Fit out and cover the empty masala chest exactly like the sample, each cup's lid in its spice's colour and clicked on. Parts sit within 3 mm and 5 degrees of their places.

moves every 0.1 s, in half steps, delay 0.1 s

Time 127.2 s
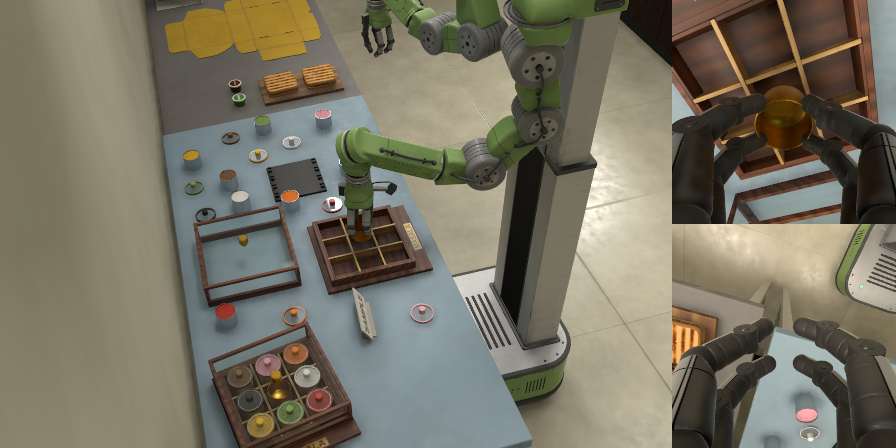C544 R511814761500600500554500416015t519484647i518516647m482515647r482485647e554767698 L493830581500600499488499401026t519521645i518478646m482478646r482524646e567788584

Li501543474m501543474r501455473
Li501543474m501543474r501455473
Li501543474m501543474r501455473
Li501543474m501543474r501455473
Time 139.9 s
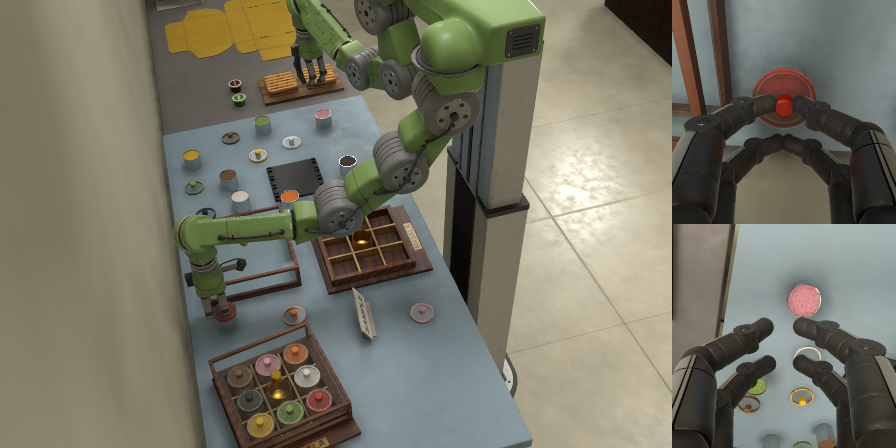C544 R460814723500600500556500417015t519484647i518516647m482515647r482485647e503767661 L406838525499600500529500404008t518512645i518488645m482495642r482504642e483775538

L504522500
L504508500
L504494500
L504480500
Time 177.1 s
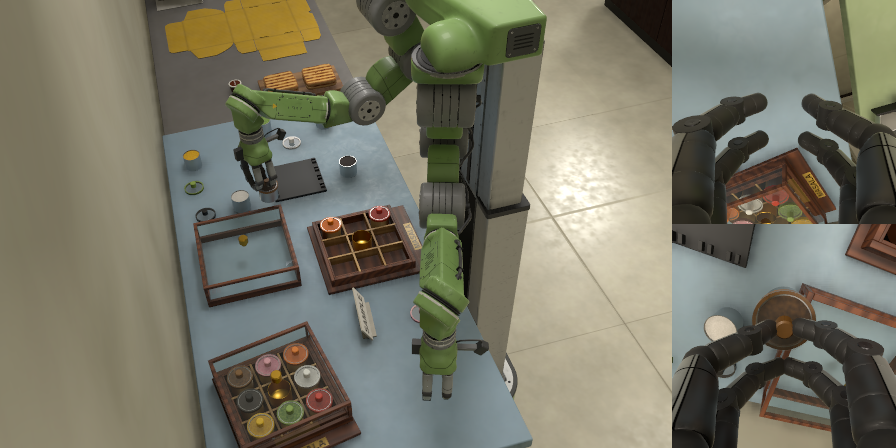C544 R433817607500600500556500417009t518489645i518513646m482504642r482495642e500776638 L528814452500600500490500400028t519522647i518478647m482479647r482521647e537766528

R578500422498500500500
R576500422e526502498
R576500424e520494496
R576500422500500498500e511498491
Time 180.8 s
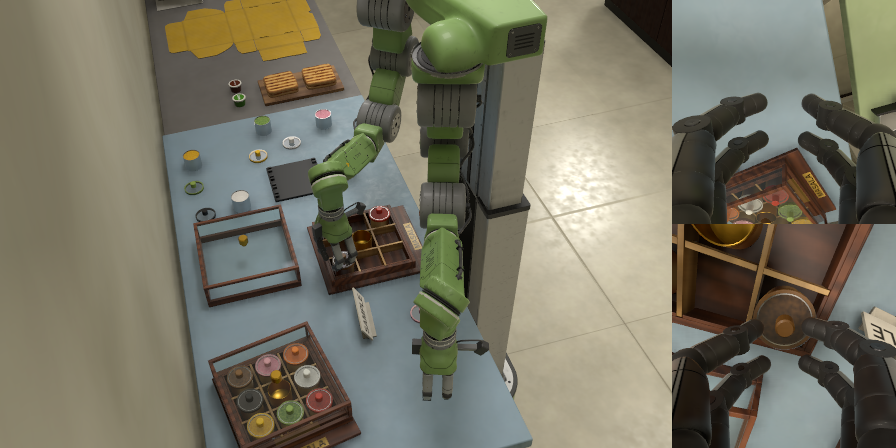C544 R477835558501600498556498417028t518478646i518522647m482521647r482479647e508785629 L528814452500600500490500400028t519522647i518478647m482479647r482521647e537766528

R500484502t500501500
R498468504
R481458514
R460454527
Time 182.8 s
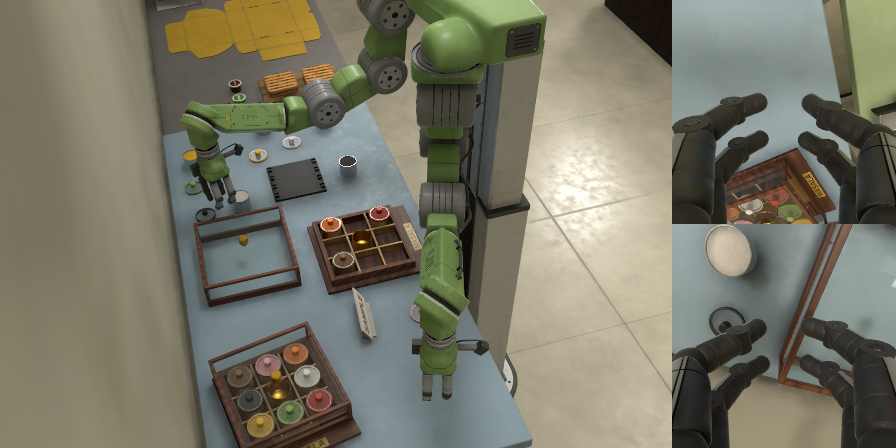C544 R399823607501600500556499417027t518479646i518522647m482521647r482479647e473770630 L528814452499600500490500400028t519522647i518478647m482479647r482521647e537766528

R418542551
R429554544
R454556530
R479546514
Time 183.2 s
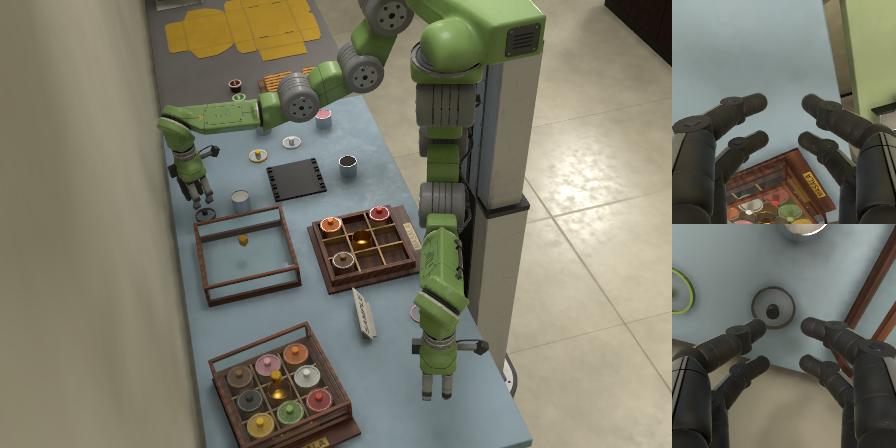C544 R382833617502600500556499417027t518479646i518522647m482521647r482479647e459767632 L528814452500600500490500400028t519522647i518478647m482479647r482521647e537766528

R496526504
hold
R502500500
hold
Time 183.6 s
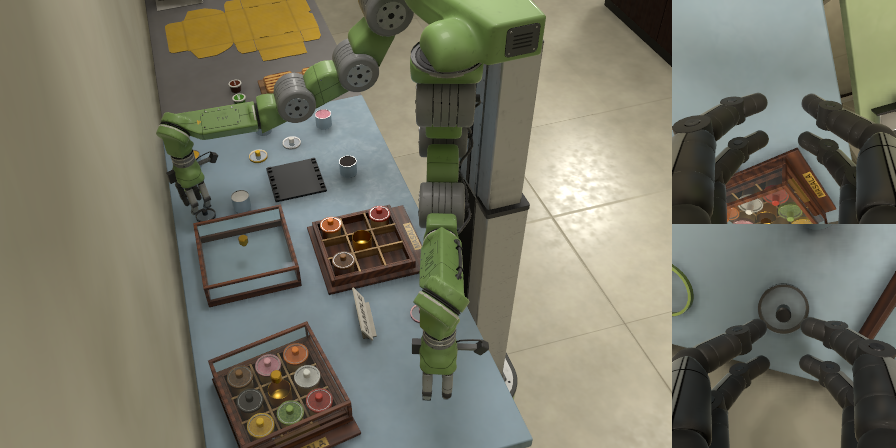C544 R381838618500600500556500417027t518479646i518522647m482521647r482479647e456767633 L528814452499600500490500400028t519522647i518478647m482479647r482521647e537766528

R500502500
R500518500
R502534502
R502538502500500502500
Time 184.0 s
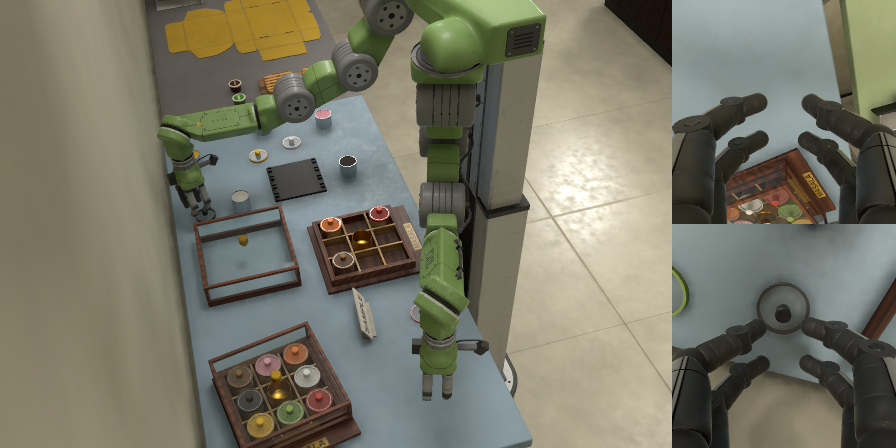C544 R381843618500600500556500417027t518479646i518522647m482521647r482479647e456767633 L528814452500600500490500400028t519522647i518478647m482479647r482521647e537766528

R502532502t500502500i500497500m500497500r500503500
R504520502t500504500i500495500m500495500r500505500
R502508502t500504500i500495500r500505500
Rt500504500i500495500m500495500r500505500
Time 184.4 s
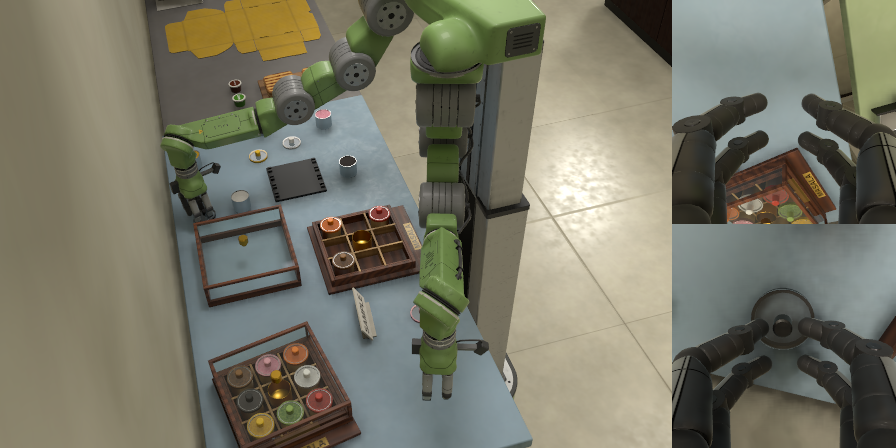C544 R381847618500600500556500417021t518481646i518519647m482518647r482482647e455768633 L528814452500600500490500400028t519522647i518478647m482479647r482521647e537766528

Rt500501500i500499500m500499500r500502500
Rt500509497i500486495m500487495r500514495
Rt500519491i500472486m500473486r500527486
Rt500525487i500465480m500466480r500534480
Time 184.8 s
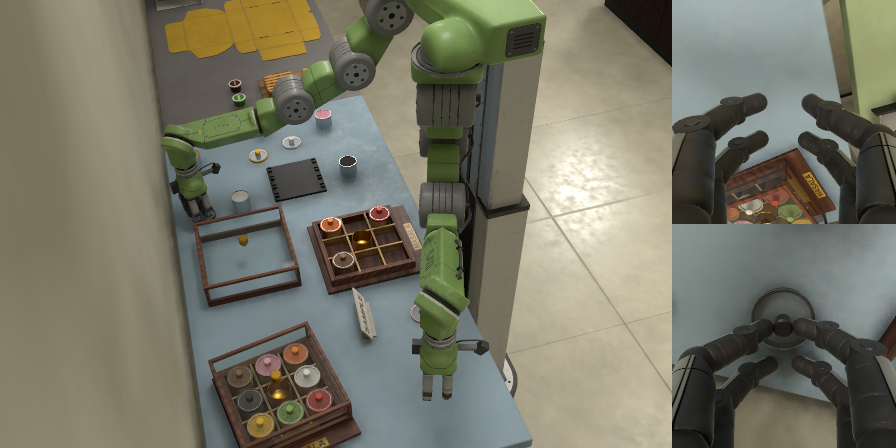C544 R381848618499600500556501417012t518486646i518513645m482510644r482491644e455768633 L528814452500600500490500400028t519522647i518478647m482479647r482521647e537766528

Rt500521490i500472485m500478488r500521488
Rt500518492i500475488m500482491r500518491
Rt500516493i500478489m500485492r500515492
Rt500514494i500480491m500487494r500513494
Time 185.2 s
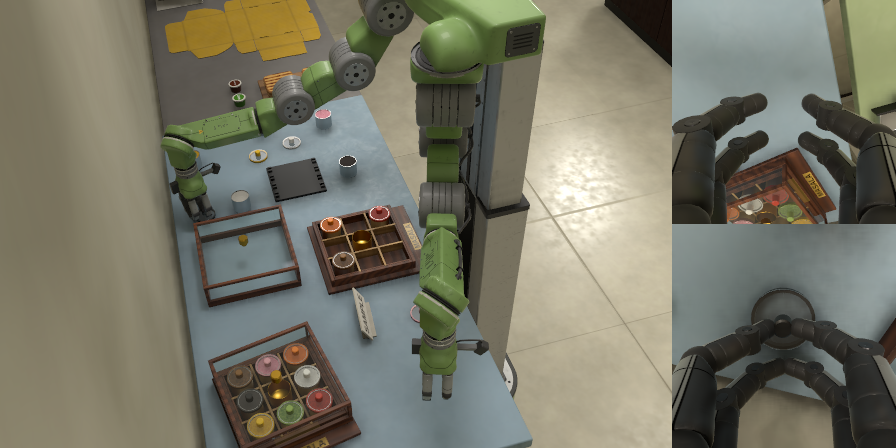C544 R381848618499600500556501417010t518487645i518512645m482505643r482495643e455768633 L528814452500600500490500400028t519522647i518478647m482479647r482521647e537766528

Rt500512495i500482492m500489495r500511495
R502498502t500511496i500484494m500491497r500509496
Rt500510496i500486494m500493497r500507496
Rt500509497i500488496m500494498r500506498
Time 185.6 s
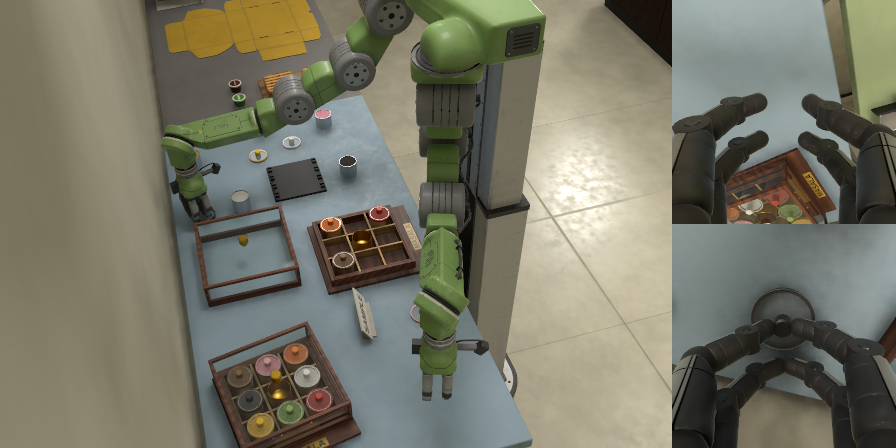C544 R381847618499600500556501417010t518486646i518513646m482506643r482495643e455768633 L528814452500600500490500400028t519522647i518478647m482479647r482521647e537766528

Rt500507497i500490496m500496498r500503498
Rt500506498i500492497m500498499r500502499
Rt500504499i500493498m500500499r500501500
R502484502t500503499i500495499m500502501r500499501
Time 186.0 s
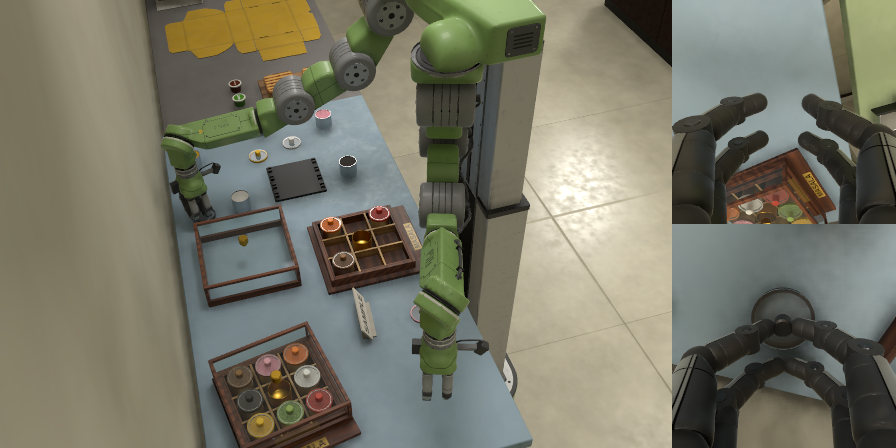C544 R381847618499600500556501417011t518486646i518513646m482506644r482493644e455768633 L528814452500600500490500400028t519522647i518478647m482479647r482521647e537766528

R502458502
R504442502i500496499m500502501r500498501
R502442502500500498500t500502499i500497499m500502501r500498501
R502458502i500498499m500503501r500497501
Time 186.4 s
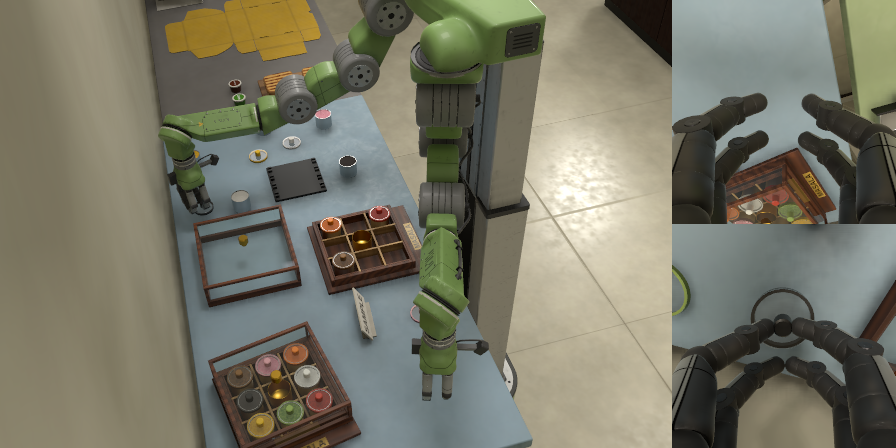C544 R381839618499600500556501417012t518486646i518514647m482509644r482492645e457768633 L528814452500600500490500400028t519522647i518478647m482479647r482521647e537766528

Rt500501500i500499499m500503501r500497501
R502496502i500498499
Rt500503499i500496498m500499499r500501499
Ri500495498m500498499
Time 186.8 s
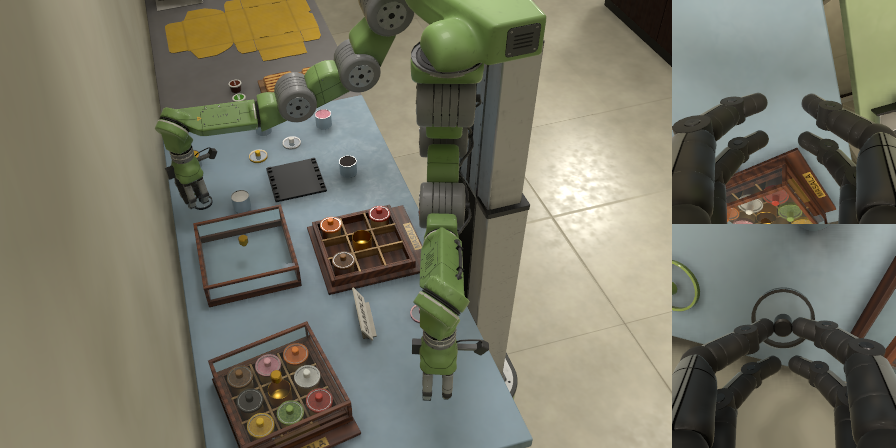C544 R381835618500600500556500417013t518485647i518514646m482511645r482490645e457766633 L528814452500600500490500400028t519522647i518478647m482479647r482521647e537766528

Rt500504498i500494498m500497499r500503499 B499497500
Rt500505498i500493498m500496499r500504499 B495488500
Rt500506498i500491497m500495499r500505499 B490476500
Rt500506498m500496499 B485464500
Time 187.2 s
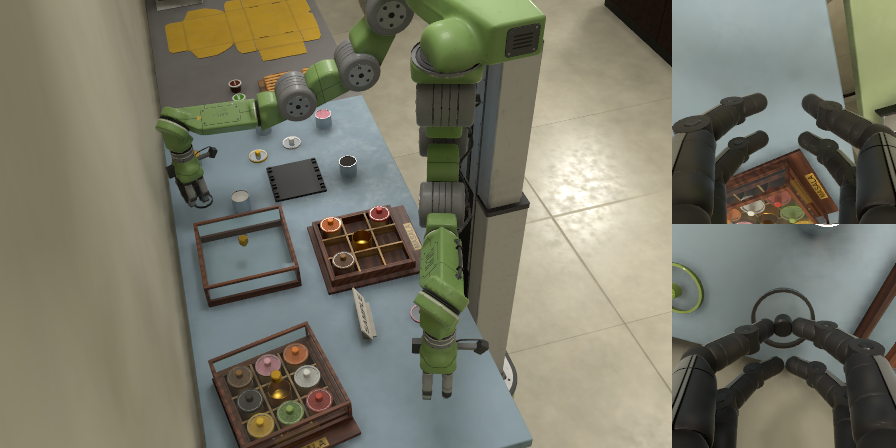C544 R381835620500600501556501417012t518486646i518514646m482508644r482493644e457766635 L528815455500600501490501400028t519522647i518478647m482479647r482521647e537765530

Ri500492497m500498499r500502499 B481455500
Rt500504499i500494498m500500501r500499500 B478448500
Ri500496499m500502501r500498501 B476444500
Rt500502499i500497499m500503501r500497501 B476444500
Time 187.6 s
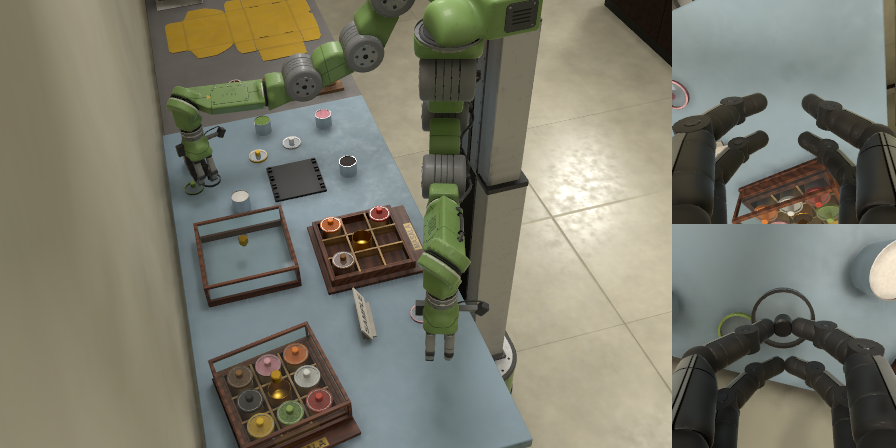C544 R385835644500600500556500417012t518486646i518513646m482508645r482493644e460767655 L532814479500600500490500400028t519522647i518478647m482479647r482521647e540765551

Rt500502499i500498499r500497501 B478447500
Rm500503501 B481453500
Rt500501500r500498501 B484462500
Rt500502499i500496499m500501500r500499500 B488472500
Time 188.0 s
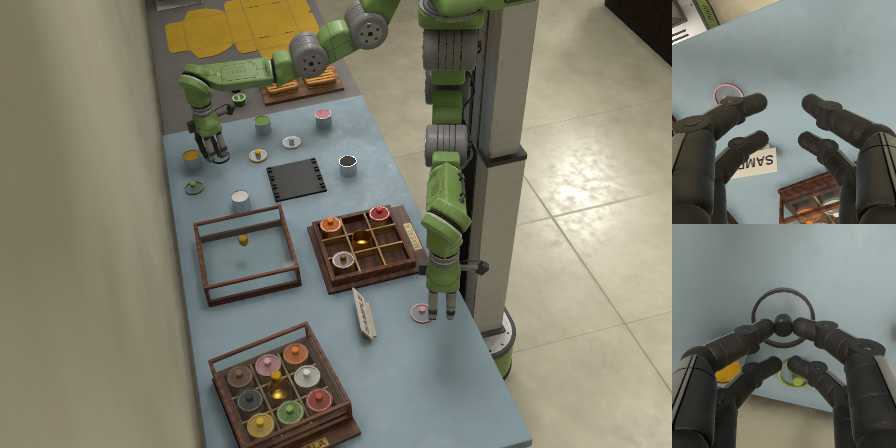C544 R388835668500600500556500417013t518485646i518514646m482511646r482490645e463766680 L535813503500600500490500400028t519522647i518478647m482479647r482521647e544766575

Rt500503499i500495499m500498499r500501499 B493484500
Ri500496499m500498499r500501499
Rt500504499i500495498m500498499r500502499
Rm500498499
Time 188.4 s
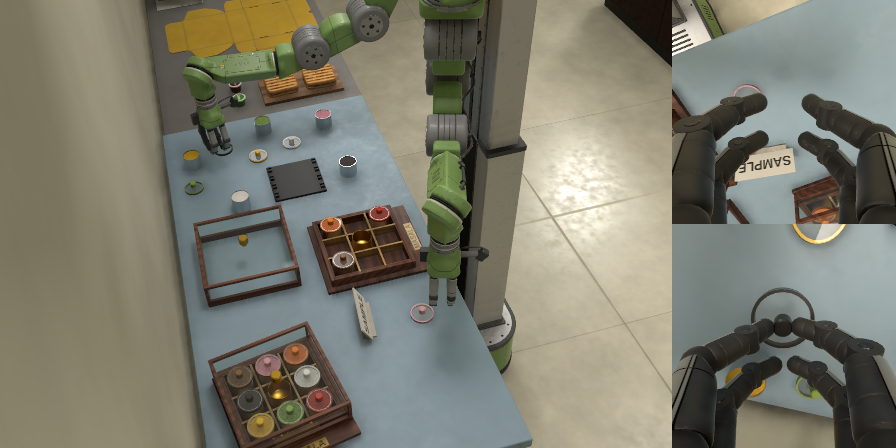C544 R389835674500600500556500417012t518485646i518514646m482510645r482490645e465766688 L536813509500600500490500400028t519522647i518478647m482479647r482521647e545766583

Rr500502500
Rr500501500
Rt500503499i500496499m500501501r500500501
Rt500502499i500497499m500502501r500498501
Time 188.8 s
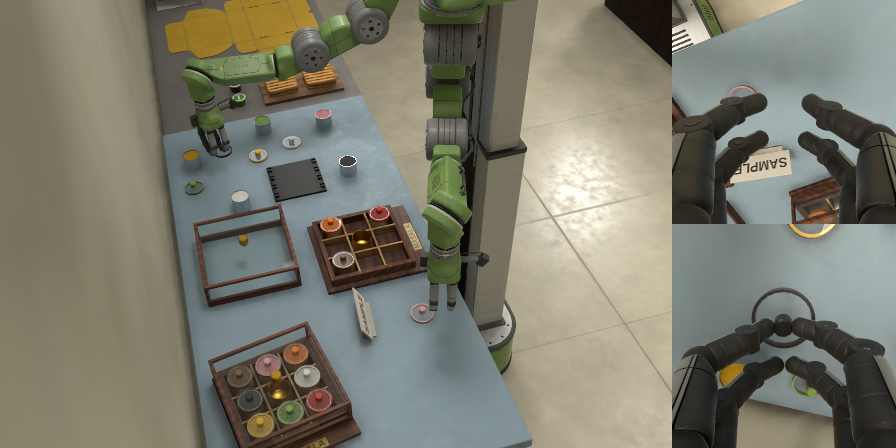C544 R389835673500600500556500417012t518486647i518514646m482508644r482492645e465766688 L536814507500600500490500400028t519522647i518478647m482479647r482521647e545766583

hold
Ri500498500m500502501r500498501
Rt500502500m500502501
R514494499
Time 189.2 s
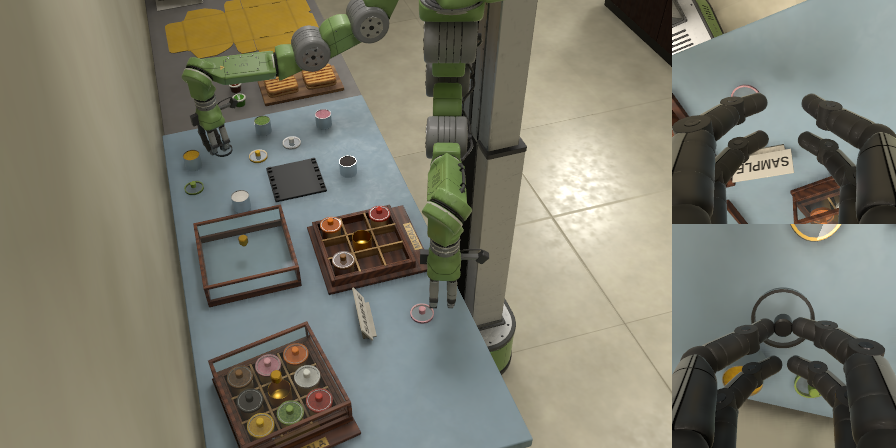C544 R389835673500600500556500417013t518485646i518515647m482511646r482490646e465766688 L536814508500600500490500400028t519522647i518478647m482479647r482521647e545766583

R536486497t500501500i500498499r500499500
R564484493m500501500
R589486489r500499500
R605490486r500499500
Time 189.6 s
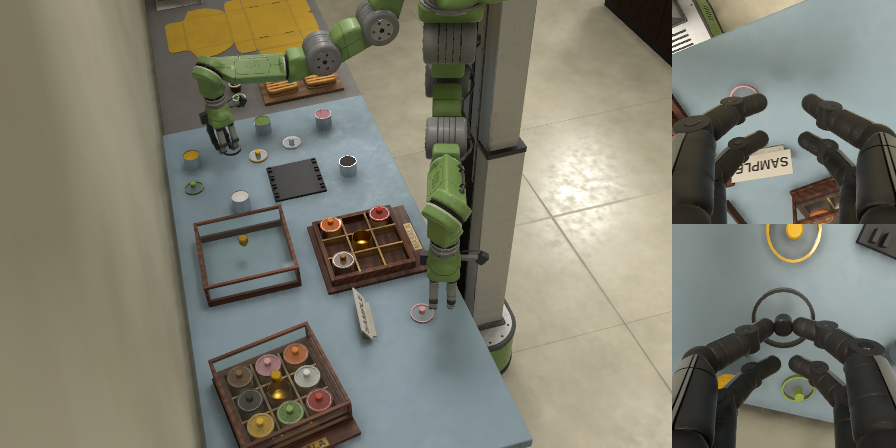C544 R398832672499600500556500417013t518485647i518515647m482512646r482489646e472770689 L536814508500600500490500400028t519522647i518478647m482479647r482521647e545765583

R609494483m500501500
R609496483
R609498483
R609498483
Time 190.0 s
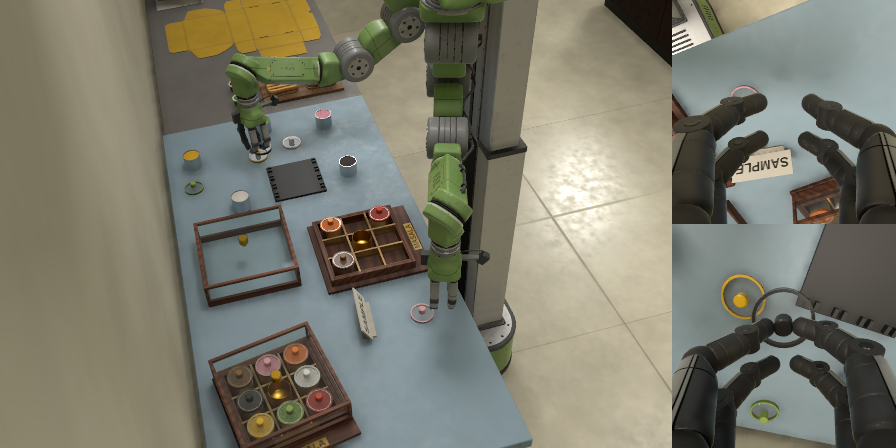C544 R422831668499600500556501417013t518485647i518515647m482512646r482488646e493778691 L536814508500600500490500400028t519522647i518478647m482479647r482521647e545765583

R611500483
R611500485
R611500485
R609500483
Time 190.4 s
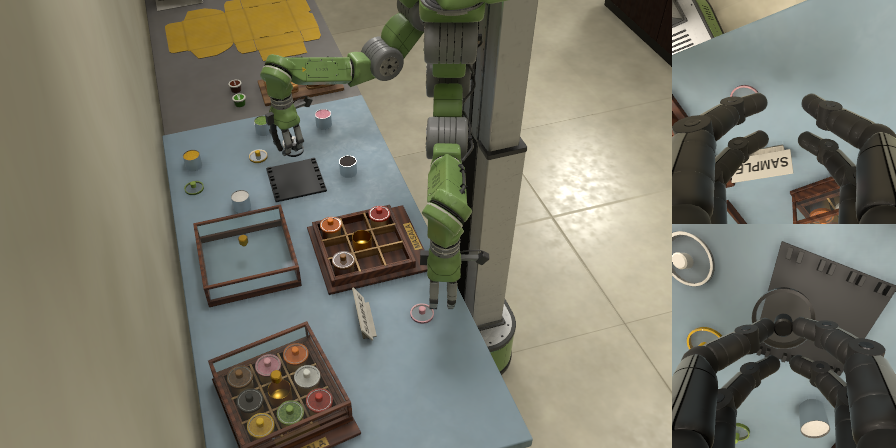C544 R448830663499600500556501417013t518485647i518515647m482513646r482488646e517782697 L536814508500600500490500400028t519522647i518478647m482479647r482521647e545766583

R611502483
R609502483
R607502486
R595502487
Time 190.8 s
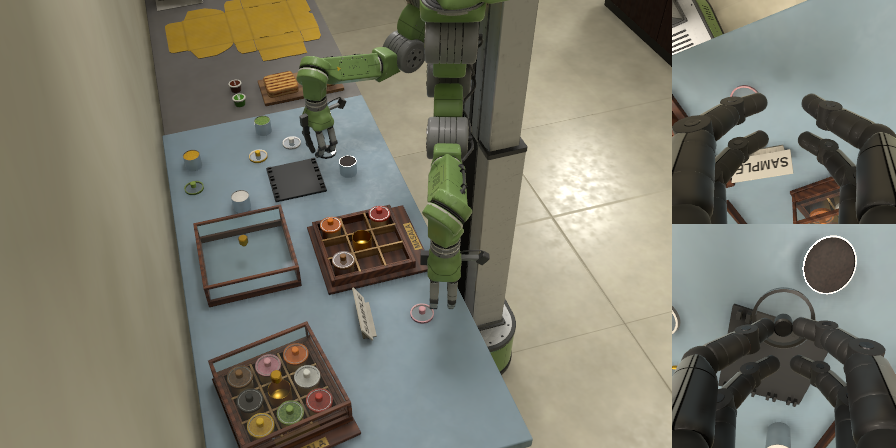C544 R472830659499600500556501417013t518485647i518515647m482513646r482488646e531782707 L536814508500600500490500400028t519522647i518478647m482479647r482521647e545766583

R573502490
R546502494
R520502498
hold
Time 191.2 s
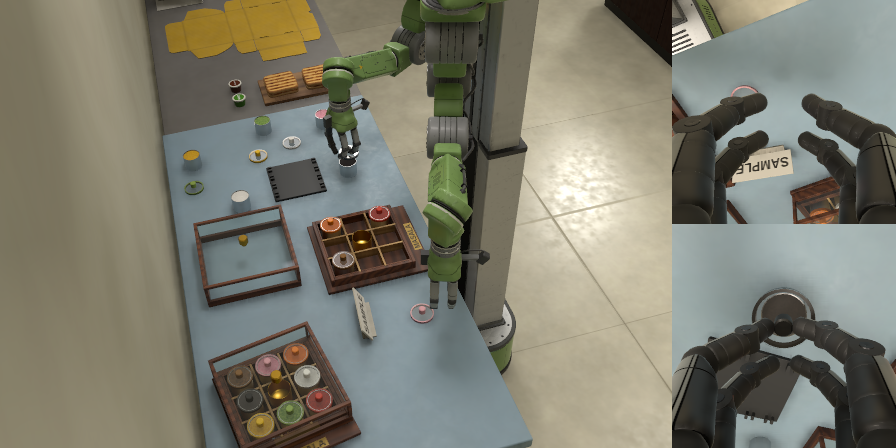C544 R483830658499600500556501417013t518485647i518515647m482513646r482488646e535782712 L536814508499600500490500400028t519522647i518478647m482479647r482521647e545766583

hold
hold
R502498502
R502500502
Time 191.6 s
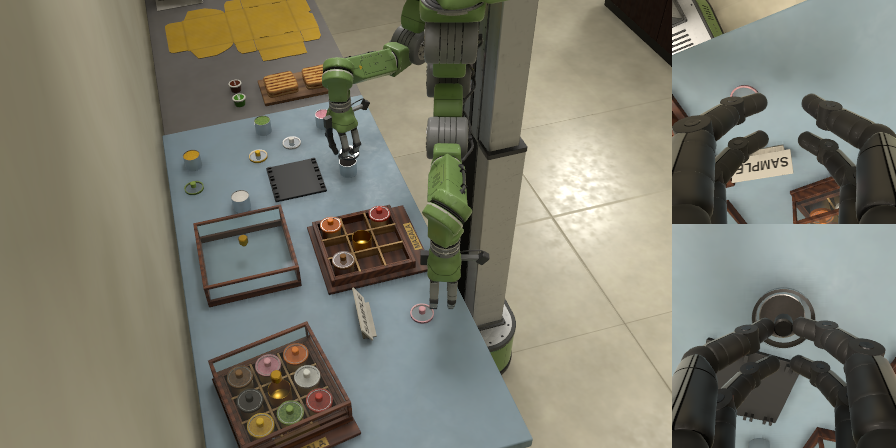C544 R483830657500600500556500417013t518485647i518515647m482513646r482488646e535782712 L536814508500600500490500400028t519522647i518478647m482479647r482521647e545766583

R496510500
R490520497
R492524499
R496524500t500503498i500496498m500497499r500502499
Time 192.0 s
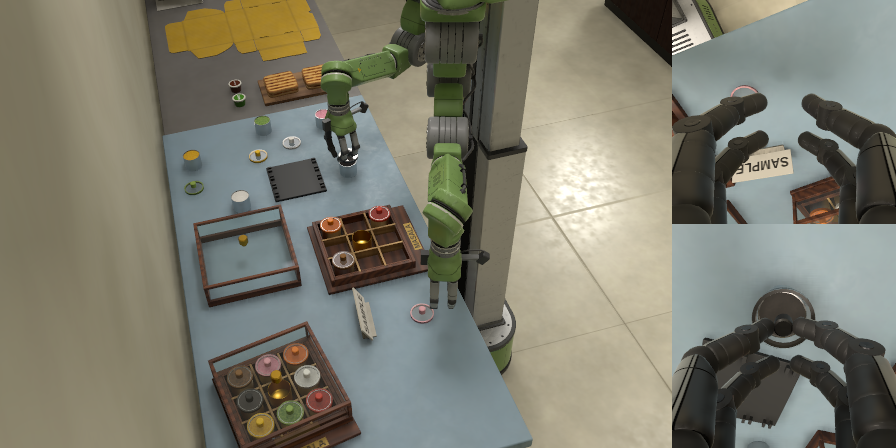C544 R481833657500600500556500417013t518485647i518515647m482513646r482488646e534783712 L536814508499600500490500400028t519522647i518478647m482479647r482521647e545766583

R498524502t500512494i500482492m500484493r500515493
R500524502t500523488i500468482m500470483r500529483
R502524502t500532481i500457470m500462472r500538472
R502526502i500457470
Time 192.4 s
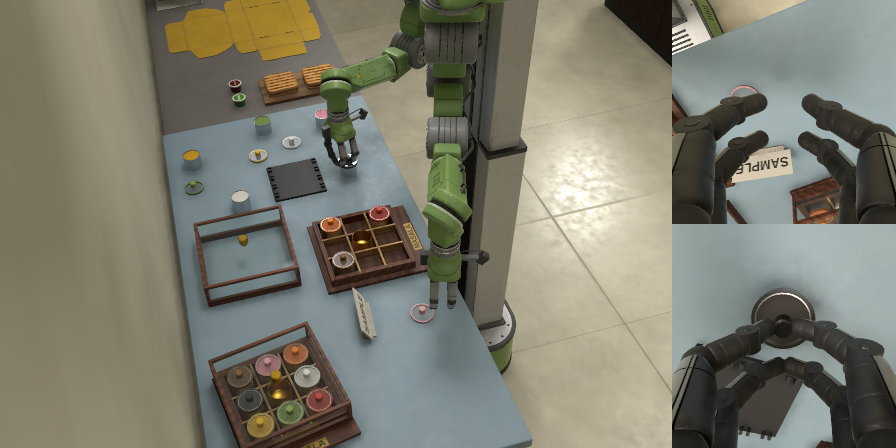C544 R481838656500600500556500417009t518487645i518512645m482505643r482495643e534785711 L536814508499600500490500400028t519522647i518478647m482479647r482521647e545765583

R502526504t500531481
hold
R502510504500500500500e504494506 Le500502500
R502496504
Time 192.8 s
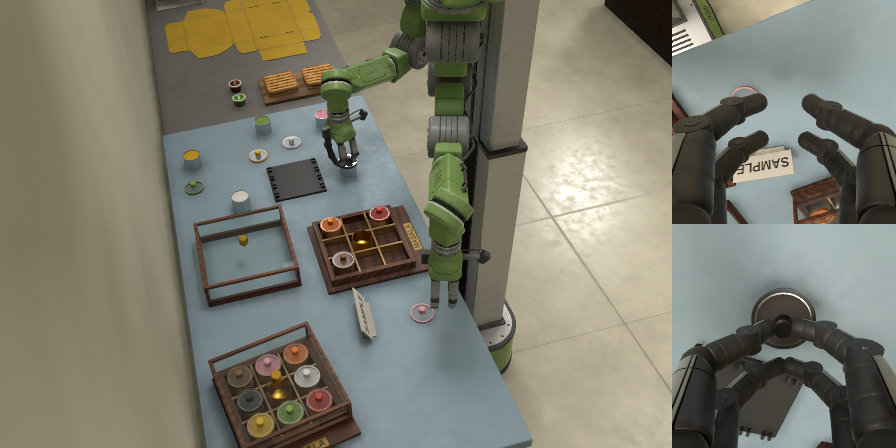C544 R481838657500600501556501417009t518488645i518512645m482505643r482495643e534785711 L537814508499600500490500400028t519522647i518478647m482479647r482521647e545766583

R502482502
R502470502
R502476504
hold
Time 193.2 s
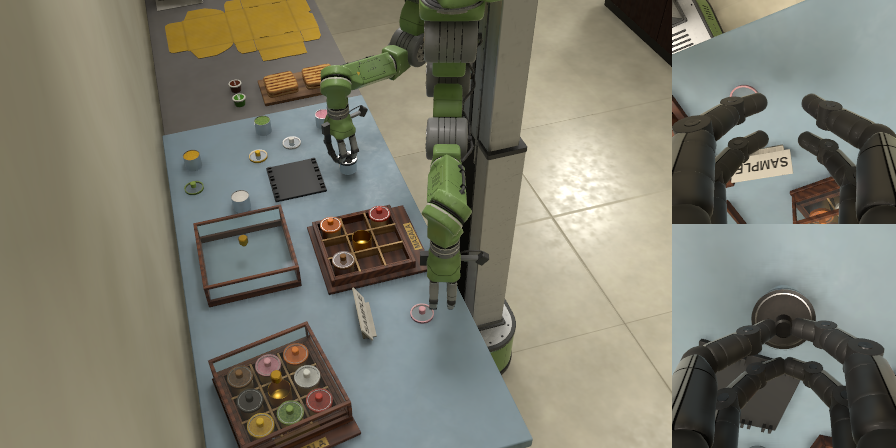C544 R481834657500600500556500417009t518488645i518512645m482505643r482495643e534783712 L536814508500600500490500400028t519522647i518478647m482479647r482521647e545766583

hold
hold
hold
hold
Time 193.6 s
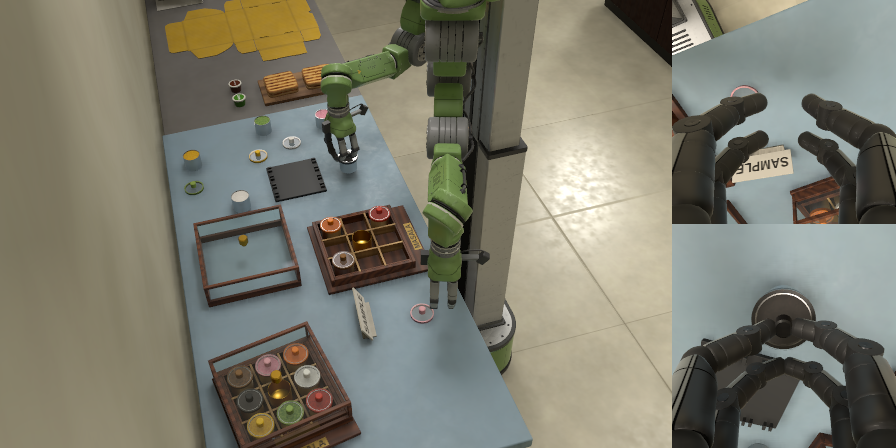C544 R481834657500600500556500417009t518488645i518512645m482505643r482495643e534783712 L536814508499600500490500400028t519522647i518478647m482479647r482521647e545766583

hold
R500500502
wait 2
R501476492500498500500
R504454478500494500500
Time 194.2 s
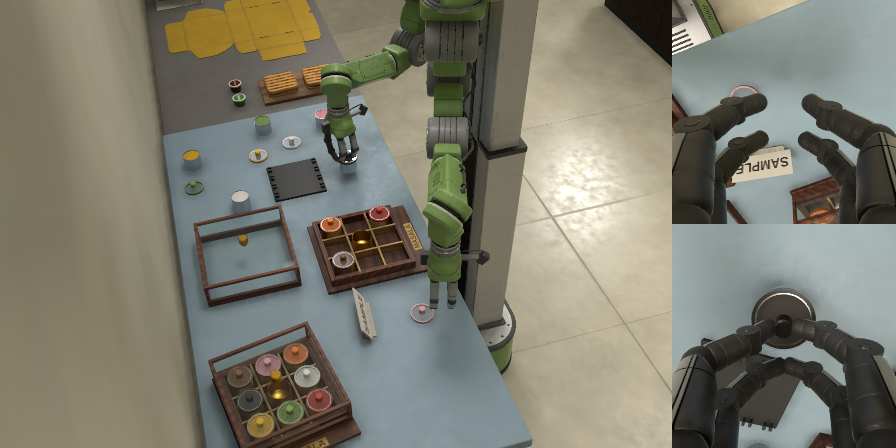C544 R481834657500600500556501417009t518488645i518512645m482505643r482495643e534783712 L536814508499600500490500400028t519522647i518478647m482479647r482521647e545766583

R510448451500486500500
R514452425500478500500
R517460406500474498500
R518470400500472498500
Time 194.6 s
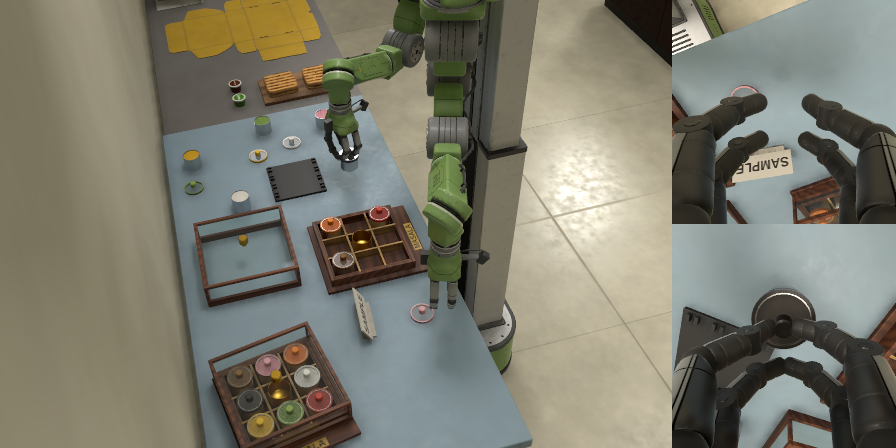C544 R483823644499600500566501425009t518488645i518512645m482505643r482495643e527780706 L536814508500600500490500400028t519522647i518478647m482479647r482521647e545766583

R518478398500472498500
R518482398498472500500
R518486398498472500500
R518490398498472498500
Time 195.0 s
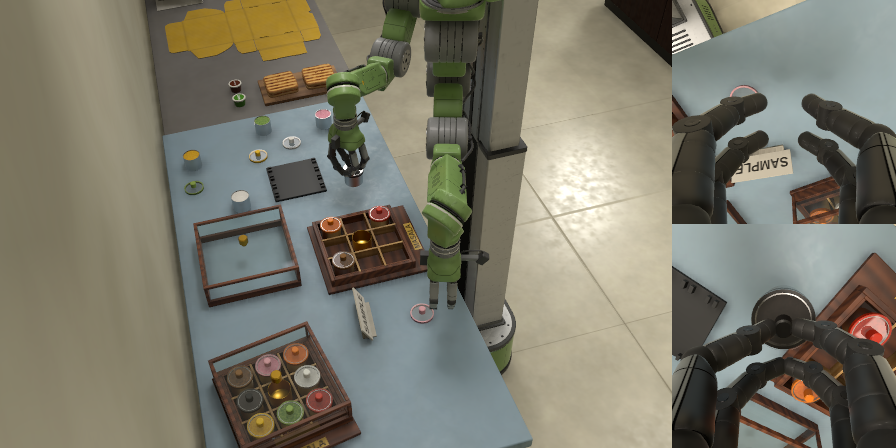C544 R487819621499600501580501441009t518488645i518512645m482505643r482495643e518778690 L536814508500600500490500400028t519522647i518478647m482479647r482521647e545766583

R518490398496472498500
R518492398496470500500
R520496398498470500500
R520496398498472498500
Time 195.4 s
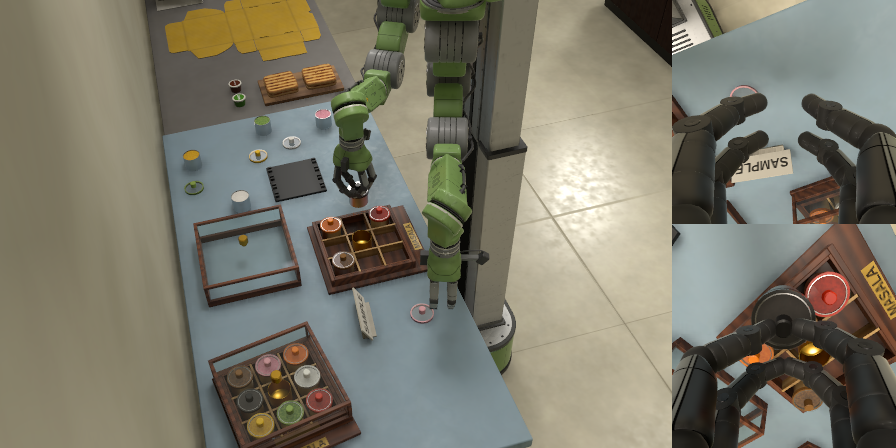C544 R491818595500600502592501462009t518488645i518512645m482505643r482495643e513773666 L536814508500600500490500400028t519522647i518478647m482479647r482521647e545766583

R518496398496472498500
R518498398496472500500
R518498400496472500500
R517498404496474500500
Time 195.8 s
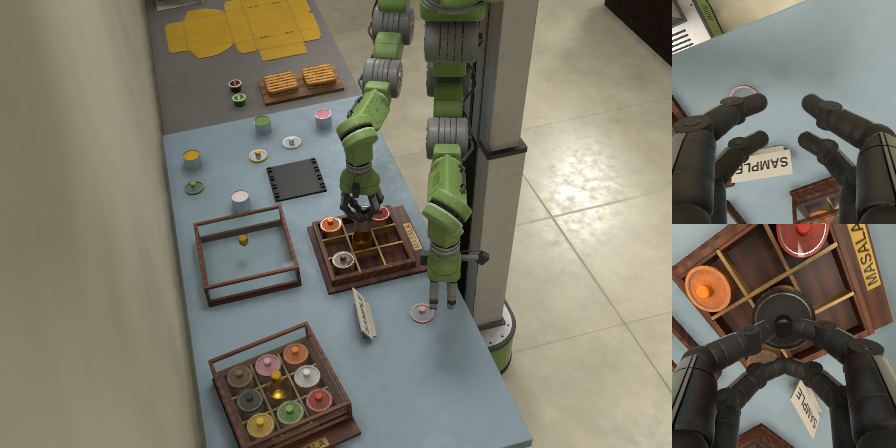C544 R495817575500600502598500480009t518488645i518512645m482505643r482495643e511768651 L536814508500600500490500400028t519522647i518478647m482479647r482521647e545766583

R512498425496478500500
R508496451496486500500
R504498478496492500500
hold
